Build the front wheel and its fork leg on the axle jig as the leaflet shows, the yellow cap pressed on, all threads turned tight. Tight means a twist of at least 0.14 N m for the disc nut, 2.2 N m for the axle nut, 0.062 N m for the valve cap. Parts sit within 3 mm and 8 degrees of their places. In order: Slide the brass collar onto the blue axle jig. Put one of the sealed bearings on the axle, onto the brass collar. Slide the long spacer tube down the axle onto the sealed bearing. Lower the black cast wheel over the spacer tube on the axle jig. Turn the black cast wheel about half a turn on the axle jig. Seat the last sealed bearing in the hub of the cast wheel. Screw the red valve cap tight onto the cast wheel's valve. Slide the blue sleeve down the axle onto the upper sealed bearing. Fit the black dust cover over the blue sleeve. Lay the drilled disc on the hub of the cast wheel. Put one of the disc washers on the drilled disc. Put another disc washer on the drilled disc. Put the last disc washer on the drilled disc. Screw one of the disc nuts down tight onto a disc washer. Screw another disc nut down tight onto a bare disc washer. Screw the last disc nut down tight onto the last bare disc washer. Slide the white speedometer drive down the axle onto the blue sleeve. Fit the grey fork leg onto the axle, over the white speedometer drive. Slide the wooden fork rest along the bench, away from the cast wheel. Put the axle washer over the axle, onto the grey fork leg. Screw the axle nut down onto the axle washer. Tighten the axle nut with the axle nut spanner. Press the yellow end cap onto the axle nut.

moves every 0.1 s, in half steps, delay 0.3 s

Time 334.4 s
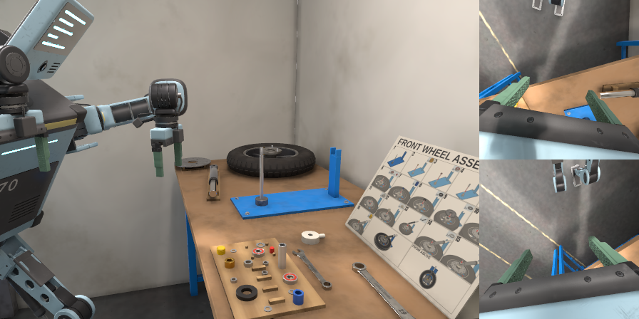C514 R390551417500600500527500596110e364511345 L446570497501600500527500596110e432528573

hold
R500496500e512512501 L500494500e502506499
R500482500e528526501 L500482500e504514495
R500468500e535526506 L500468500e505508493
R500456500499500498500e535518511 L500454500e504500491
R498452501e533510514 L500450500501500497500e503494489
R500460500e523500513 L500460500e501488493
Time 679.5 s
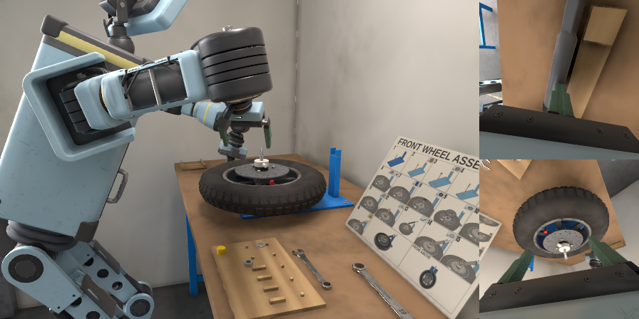C514 R504550487514586549404500528110e499499383 L483604596473596494593528523000e428530620

L480506497507500471500
L480508497507500471500
L480508497507502471500
L480508497507502471500
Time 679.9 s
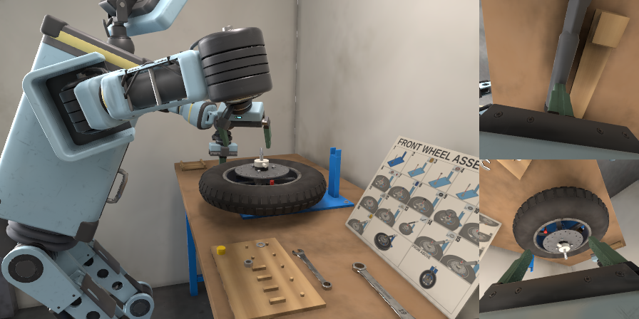C514 R504550487514586549404500528110e499499383 L479603595495600499597505524000e415528625

L480508497507500471500
L480510497507500471500
L481510499506500474500
L483510498507500476500
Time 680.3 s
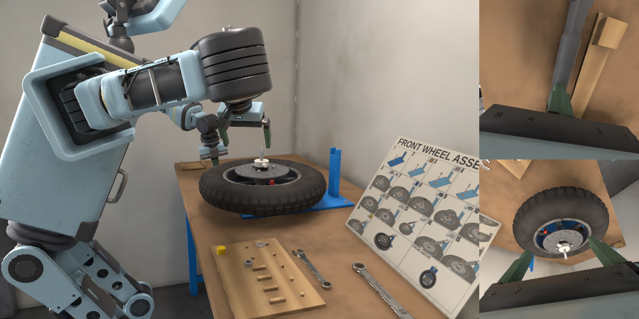C514 R504550487514586549404500528110e499499383 L475604594518598505596481523000e402526627

L487510498506500481500
L493508499503500489500
L498506501502500495500
L501506502
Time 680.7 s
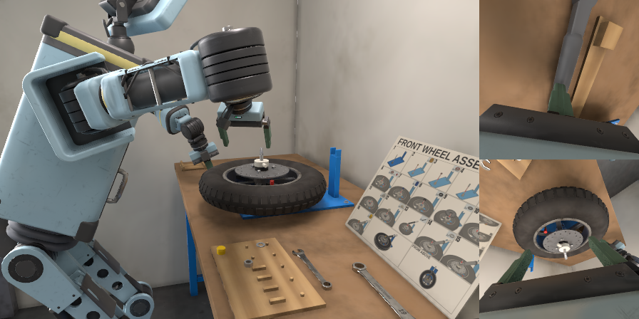C514 R504550487514586549404500528110e499499383 L472605593538592509590461521000e392525628

hold
hold
L498500501
L498494501499500503510
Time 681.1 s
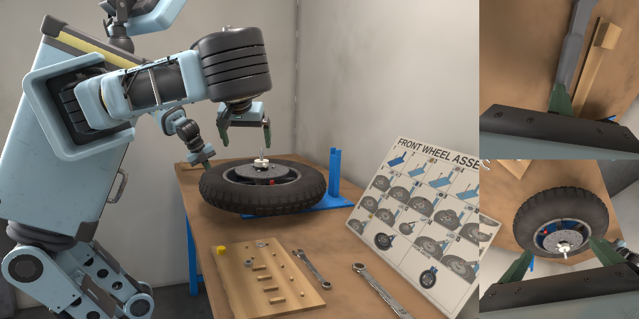C514 R504550487514586549404500528110e499499383 L471605593541590510588457521000e389525628

L497486499495500503507
L496482497491500505509
L500486496485500510500
L507490496477500517514
L512492496474502519500
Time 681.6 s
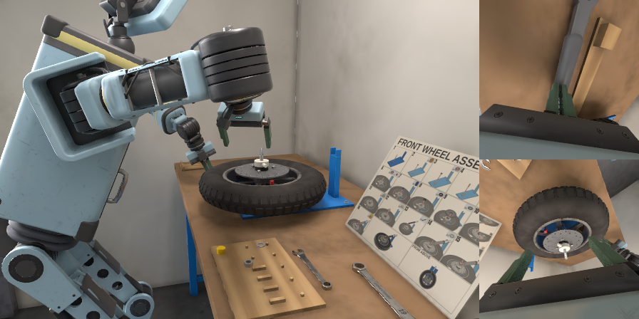C514 R504550487514586549404500528110e499499383 L470603593540591508589460522006e388524628

L512492496471504518512
L511492494471504518500
L511492494471506518512
L511492494471508518500
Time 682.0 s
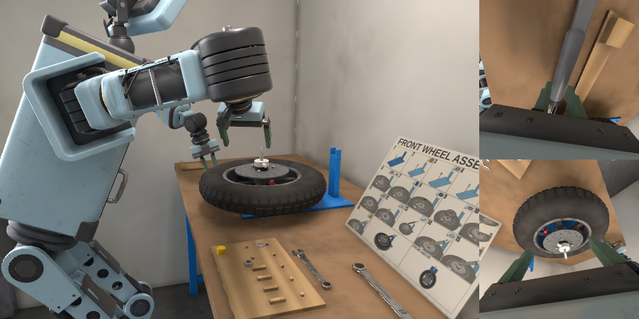C514 R504550487514586549404500528110e499499383 L472601592528596491593475526035e389523628

L511490494472506515505
L509492495479506511500e527500499
L505496497486504508500
hold
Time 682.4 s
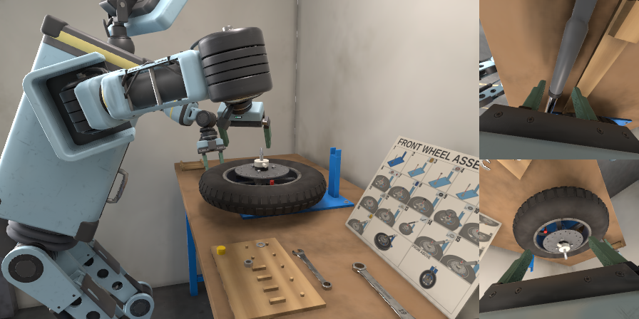C514 R504550487514586549404500528110e499499383 L474599591515594469597493525056e394524628

hold
hold
hold
hold
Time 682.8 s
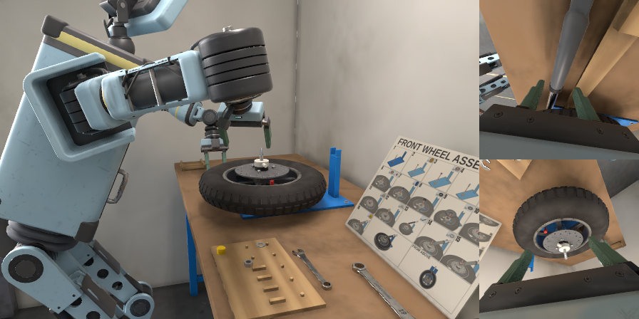C514 R504550487514586549404500528110e499499383 L475598590510591461597500523056e397524628

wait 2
L500504500500500500497
L500510500500500500494
L498520501498502501500
L498528501
L498530501
L500530500
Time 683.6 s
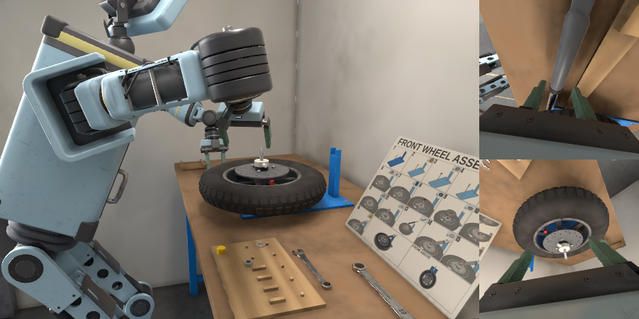C514 R504550487514586549404500528110e499499383 L475599590510591461597500523050e398524628

L500530500
L500528500
L500520500
L500514500
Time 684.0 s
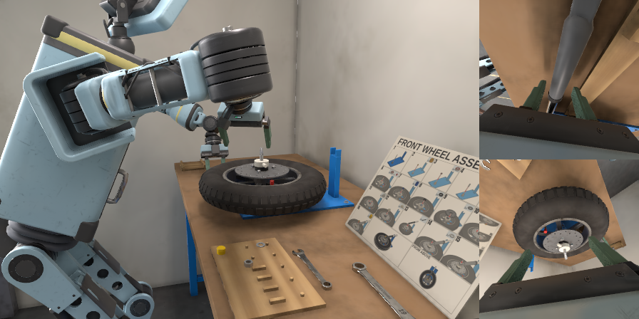C514 R504550487514586549404500528110e499499383 L475605590509591460597500523050e399526628

hold
L500502500
L500500500500500500460
L500500500500500500460
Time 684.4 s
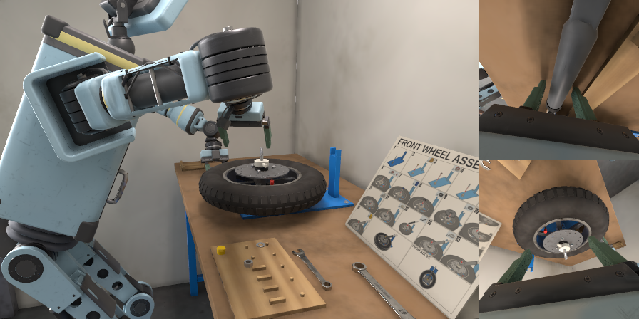C514 R504550487514586549404500528110e499499383 L475610590509591460597500523050e400528627

L500500500500500500460
L500500500500500500467
hold
hold
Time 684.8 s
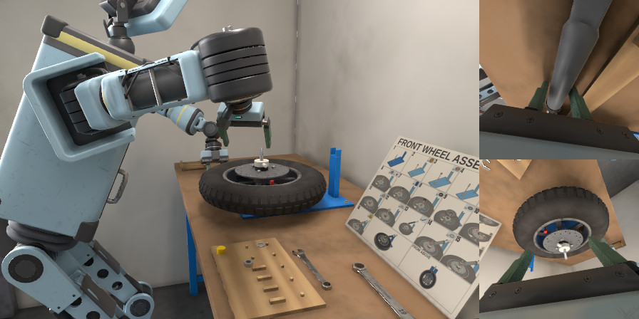C514 R504550487514586549404500528110e499499383 L475610590509591460597500523033e401528627

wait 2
L498498501
L495496503
L484494504
L474490507
L463490511
L455490513
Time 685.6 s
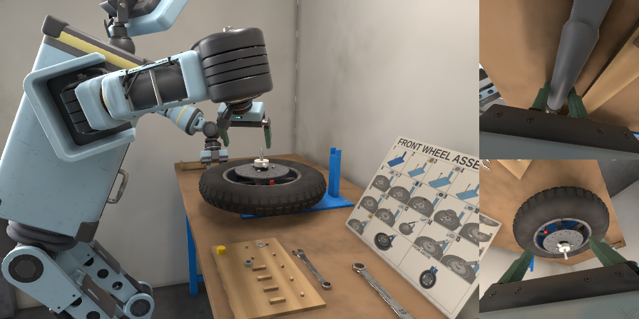C514 R504550487514586549404500528110e499499383 L474610591509591460597500523033e400528627

L448492514500500500500
L447492515
L445492516
L448484517
